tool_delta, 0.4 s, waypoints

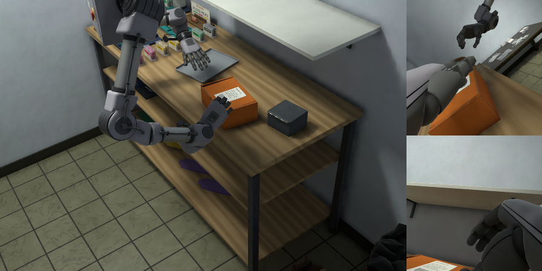R -14 1045 1454, 20 48 85, 58 -76 30, 32, tips 15 23 124, 23 70 126, 5 71 125, -13 71 122, -33 72 110. L -118 1089 1811, 14 94 -31, -37 34 86, 29, tips 56 -104 74, 30 -143 97, 5 -154 102, -20 -144 98, -44 -122 86. Base. Camera 1205, -4 63 78, 100 6 0

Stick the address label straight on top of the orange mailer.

done
